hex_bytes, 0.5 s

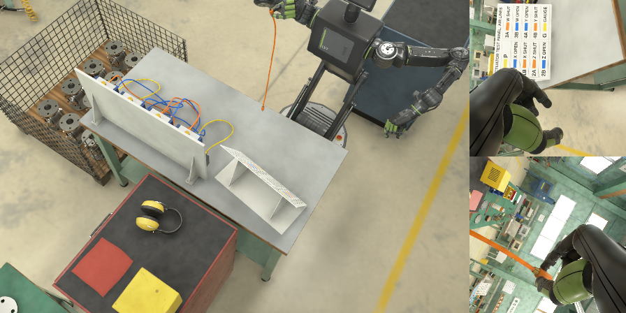R 182 1049 1187, -96 23 -16, 16 0 -99, 1, tips 16 35 124, 17 58 125, 7 45 63, -10 43 56, -22 42 51. L 756 1499 936, -2 87 -50, 100 0 -5, 18, tips 15 -24 125, 15 -71 126, 6 -44 75, -10 -40 66, -22 -39 59. Base. Camera 2550, 3 88 48, 100 -3 0

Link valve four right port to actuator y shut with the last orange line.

8007F6816800800800FFF8008008008008008008008008008008008008008008008017F07FA7F97FF804CEA8008008008008008008008008008008008008008008008943DB830
